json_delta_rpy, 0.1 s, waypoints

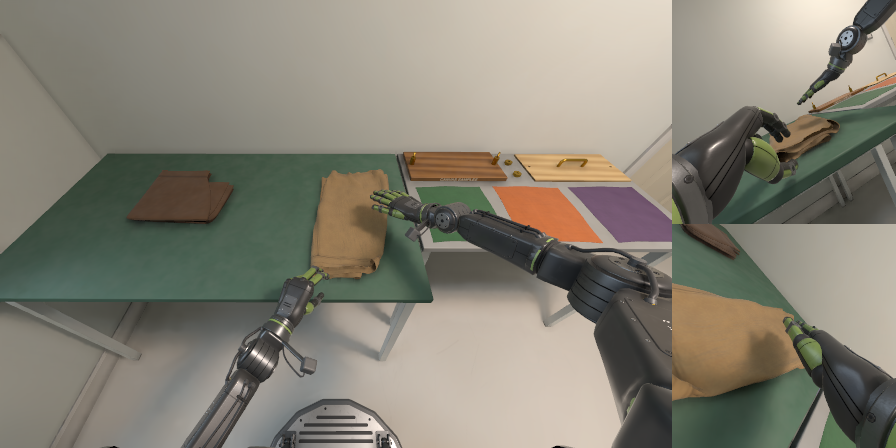R 636 -172 816, 25 18 -95, 79 54 31, 30, tips 56 104 75, 27 144 97, 4 153 102, -18 145 97, -40 122 85. L 423 36 807, 63 -46 -63, -64 15 -75, 37, tips 15 -21 124, 23 -73 125, 6 -72 125, -9 -40 66, -21 -39 60. Base. Head 0 48. Camera 101 -1 1409, 67 0 -74, 0 -100 0

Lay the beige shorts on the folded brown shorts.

{"right": {"rotation": {"roll": 0.4, "pitch": -0.1, "yaw": -0.8}, "grip": 0.30, "thumb": {"thumb_x": -0.5, "thumb_y": -0.3, "thumb_z": -0.4}, "index": {"index_x": 0.0, "index_y": -0.9, "index_z": -0.1}, "middle": {"middle_x": 0.0, "middle_y": -0.2, "middle_z": 0.7}, "ring": {"ring_x": -0.1, "ring_y": 0.3, "ring_z": 0.0}}, "left": {"position": {"x": 10.6, "y": 12.0, "z": -1.3}, "rotation": {"roll": -3.7, "pitch": -0.6, "yaw": 6.1}, "thumb": {"thumb_x": 0.1, "thumb_y": 0.5, "thumb_z": 0.0}, "index": {"index_x": 0.0, "index_y": -0.1, "index_z": 0.0}, "middle": {"middle_x": 0.0, "middle_y": 0.9, "middle_z": -0.7}, "ring": {"ring_x": -0.2, "ring_y": 0.1, "ring_z": -0.8}, "little": {"little_x": 0.8, "little_y": 0.2, "little_z": 0.5}}, "base": {"forward": -0.1, "left": 0.1, "turn_left": 0.0}, "head": {"pan": 0.5, "tilt": -0.1}}
